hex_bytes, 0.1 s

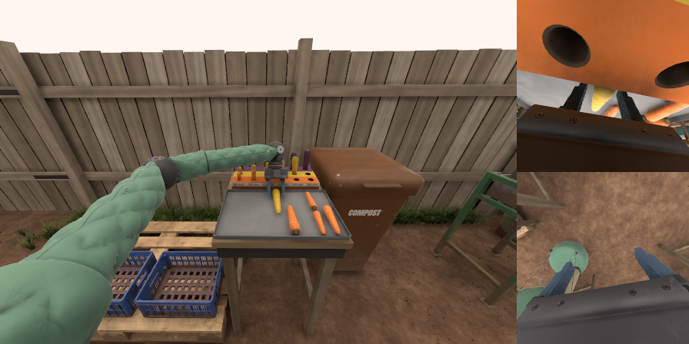R 666 205 139, 0 100 0, 98 0 -21, 110. L 83 476 687, 0 87 -49, 100 0 -1, 53. Base. Head 12 27. Camera 500, 0 46 89, 100 0 0

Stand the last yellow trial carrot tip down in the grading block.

800800800800800800000800800800800800800841800800800800800
